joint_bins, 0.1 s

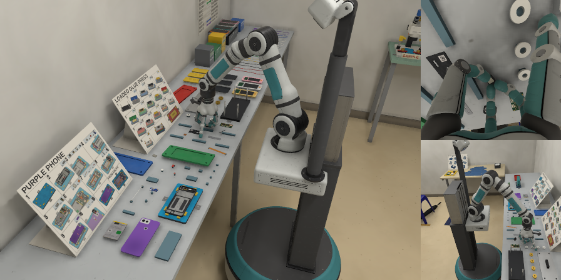R joints 26 24 116 -2 40 139, 488 -209 4, 1 -2 -100, -96 -29 0, 14, tips 0 -15 132, 106 -34 135, 9 12 133, -9 12 133, -106 -34 135. Torso joints 521. Base. Camera 19 1341 1033, 23 -79 -57, -96 -29 1

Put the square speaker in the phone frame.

124 122 130 129 132 123 0 128 128 128 128 128 128 128 128 128 128 128 128 129 128 129 128 128 128 128
